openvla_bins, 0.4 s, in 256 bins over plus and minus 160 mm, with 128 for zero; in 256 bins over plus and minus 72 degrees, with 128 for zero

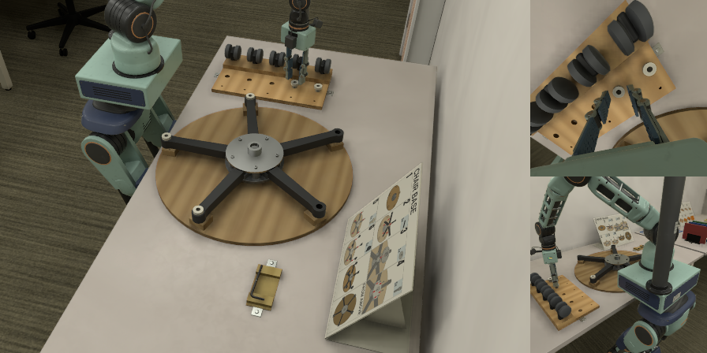R 102 -340 1875, -2 71 70, 79 44 -43, 40. Base. Camera 1116, 1 -71 -70

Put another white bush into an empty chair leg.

128 134 133 128 128 128 66 128 128 128
